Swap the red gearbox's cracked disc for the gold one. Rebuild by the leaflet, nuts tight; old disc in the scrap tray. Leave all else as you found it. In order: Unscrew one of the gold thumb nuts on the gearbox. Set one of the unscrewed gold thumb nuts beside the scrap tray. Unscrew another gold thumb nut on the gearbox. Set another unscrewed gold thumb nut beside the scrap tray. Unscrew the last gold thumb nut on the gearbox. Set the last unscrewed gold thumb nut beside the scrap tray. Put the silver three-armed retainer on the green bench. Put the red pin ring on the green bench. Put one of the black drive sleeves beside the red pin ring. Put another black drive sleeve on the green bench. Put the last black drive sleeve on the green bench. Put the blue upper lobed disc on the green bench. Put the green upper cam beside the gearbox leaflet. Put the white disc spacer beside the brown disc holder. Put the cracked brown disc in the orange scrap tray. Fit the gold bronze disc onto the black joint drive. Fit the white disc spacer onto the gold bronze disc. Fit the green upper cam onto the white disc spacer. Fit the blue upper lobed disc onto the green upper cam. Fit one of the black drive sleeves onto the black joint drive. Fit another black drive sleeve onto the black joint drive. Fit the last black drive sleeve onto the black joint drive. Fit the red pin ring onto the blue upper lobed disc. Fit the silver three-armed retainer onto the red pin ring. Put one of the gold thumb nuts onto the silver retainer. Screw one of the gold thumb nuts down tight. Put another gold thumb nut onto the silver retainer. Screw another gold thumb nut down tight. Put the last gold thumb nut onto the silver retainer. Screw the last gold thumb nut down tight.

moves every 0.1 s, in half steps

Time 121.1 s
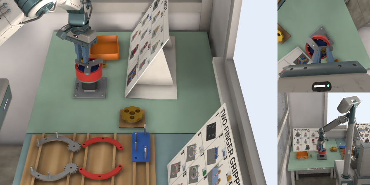C540 R450747590500600500415500553017e433642518

hold
hold
R500500500500502500512
hold
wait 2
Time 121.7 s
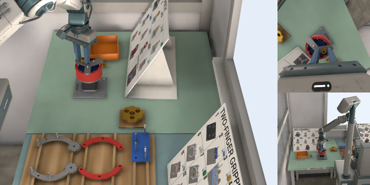C540 R450747591501600500415501553029e433641518

R500500500500508500500
R500500500500540500500
R498498501500572500500
R498498501502594499500
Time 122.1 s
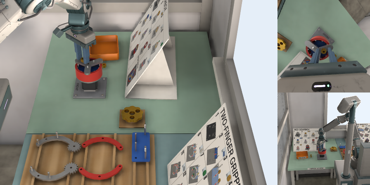C540 R450747591500600500433501575029e431639520

R500498500502604499500
R500498500503606501500
R500500500501606502500
R500500500500606500500
